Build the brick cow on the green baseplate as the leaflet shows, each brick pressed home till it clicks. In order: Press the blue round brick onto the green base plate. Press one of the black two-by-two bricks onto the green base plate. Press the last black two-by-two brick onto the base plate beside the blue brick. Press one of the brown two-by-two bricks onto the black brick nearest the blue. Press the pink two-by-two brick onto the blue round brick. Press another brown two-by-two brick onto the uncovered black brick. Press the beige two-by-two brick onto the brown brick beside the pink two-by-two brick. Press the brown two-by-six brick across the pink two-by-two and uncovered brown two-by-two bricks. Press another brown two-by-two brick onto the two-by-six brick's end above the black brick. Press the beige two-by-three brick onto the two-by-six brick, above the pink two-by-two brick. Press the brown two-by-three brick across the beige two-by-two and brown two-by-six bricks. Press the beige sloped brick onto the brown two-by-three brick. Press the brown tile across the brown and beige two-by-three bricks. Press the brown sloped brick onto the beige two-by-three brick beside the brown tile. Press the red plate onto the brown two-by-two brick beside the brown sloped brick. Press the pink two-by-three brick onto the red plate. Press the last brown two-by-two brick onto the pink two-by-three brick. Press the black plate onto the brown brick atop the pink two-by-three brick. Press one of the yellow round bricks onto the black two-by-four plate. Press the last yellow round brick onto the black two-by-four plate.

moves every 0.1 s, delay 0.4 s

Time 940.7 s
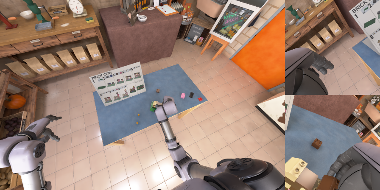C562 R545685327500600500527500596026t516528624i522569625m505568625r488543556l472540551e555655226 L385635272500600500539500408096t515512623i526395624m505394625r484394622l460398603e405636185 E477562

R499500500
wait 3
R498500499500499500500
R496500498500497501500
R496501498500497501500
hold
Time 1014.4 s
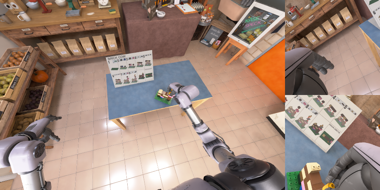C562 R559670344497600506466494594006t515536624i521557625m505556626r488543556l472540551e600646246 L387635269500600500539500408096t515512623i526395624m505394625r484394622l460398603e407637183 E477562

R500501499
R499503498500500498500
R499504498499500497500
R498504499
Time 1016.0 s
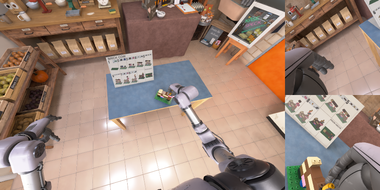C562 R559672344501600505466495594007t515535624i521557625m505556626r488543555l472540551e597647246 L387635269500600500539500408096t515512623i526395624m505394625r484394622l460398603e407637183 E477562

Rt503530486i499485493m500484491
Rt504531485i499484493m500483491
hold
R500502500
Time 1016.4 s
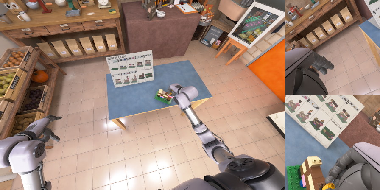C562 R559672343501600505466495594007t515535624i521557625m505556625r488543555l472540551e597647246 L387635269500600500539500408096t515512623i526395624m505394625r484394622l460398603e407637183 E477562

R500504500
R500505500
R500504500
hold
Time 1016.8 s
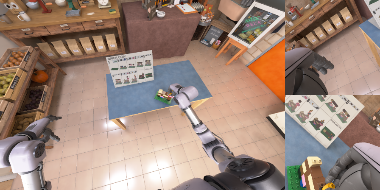C562 R559672344501600505466495594006t515536624i521557625m505556626r488543555l472540551e597647246 L387635269500600500539500408096t515512623i526395624m505394625r484394622l460398603e407637183 E477562

hold
R500502500t502516494i499492497m500491496
R500501500t500501500i500499500m500499500
Rt500499500i500501500m500501500
R501500499
R501499499t500500499i500501500m500501500
R500497500i500501500m500501500
R500492501t500496500i500505500m500505500r500500501
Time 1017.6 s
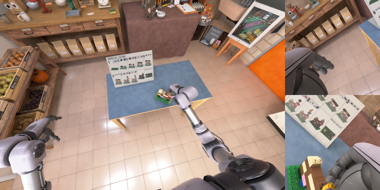C562 R559673344501600505466495594009t515533624i521558625m505557626r488543555l472540551e597647246 L387635269500600500539500408096t515512623i526395624m505394625r484394622l460398603e407637183 E477562

R500487501t500492501i501509500m500511499r500498505l500499504
R502483501t500492501i501507500m500509499r500497506
R504481503t500496500m500505499r500497507l500499504
R513477509499500500500r500499506l500499505
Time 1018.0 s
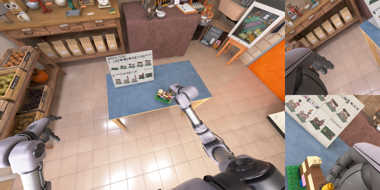C562 R559672343501600505466495594012t515532624i522560625m505559626r488543555l472540551e597647246 L387635269500600500539500408096t515512623i526395624m505394625r484394622l460398603e407637183 E477562

R523474515498500501500t500501500m500499500
R531477520497500500500l500499504
R532484521497500500500r500500501l500499502
R525491517497500501500
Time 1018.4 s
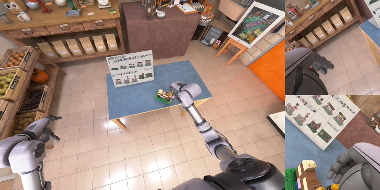C562 R561664345500600505466496594027t515526624i522567625m505568625r489540563l473539555e603643250 L386635269500600500539500408096t515512623i526395624m505394625r484394622l460398603e407637183 E477562

R518494512
R510497506
hold
hold
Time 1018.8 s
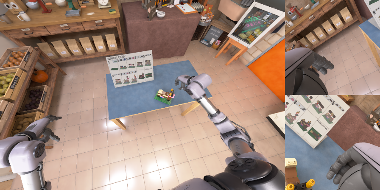C562 R573656353500600501466499594026t515526624i522567625m505567625r489540566l473538559e618629259 L387635269500600500539500408096t515512623i526395624m505394625r484394622l460398603e407637183 E477562

hold
hold
hold
hold
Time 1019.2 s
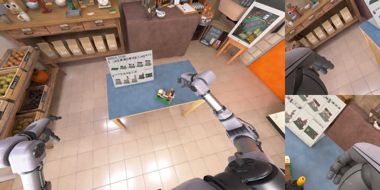C562 R576656354499600500466500594026t515526624i522567625m505567625r489540566l473538559e621626260 L387635269500600500539500408096t515512623i526395624m505394625r484394622l460398603e407637183 E477562

hold
hold
hold
hold
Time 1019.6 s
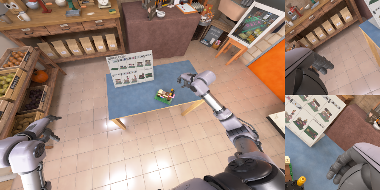C562 R576656354500600500466500594026t515526624i522567625m505567625r489540566l473538559e621626260 L387635269500600500539500408096t515512623i526395624m505394625r484394622l460398603e407637183 E477562

hold
hold
hold
hold
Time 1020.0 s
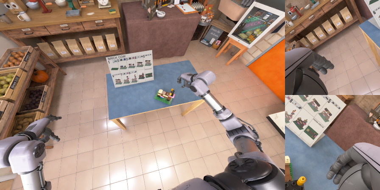C562 R576656354500600500466500594026t515526624i522567625m505567625r489540566l473538559e621626260 L387635269500600500539500408096t515512623i526395624m505394625r484394622l460398603e407637183 E477562

done
